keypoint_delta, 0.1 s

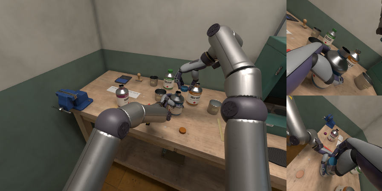R 210 338 543, 0 100 0, -89 0 46, 30, tips 18 28 137, 24 73 138, 5 75 137, -13 68 134. L 217 491 613, 92 34 20, 21 0 -98, 76, tips 17 -6 137, 27 -99 138, 6 -97 138, -16 -99 134. Camera 580, 0 59 81, 100 0 0

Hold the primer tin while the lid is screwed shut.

R500500500486500507513500493t501519495i499488496m500492497r500500500 L500500500498500510502500489t500486500i500506500m500504499r500502500
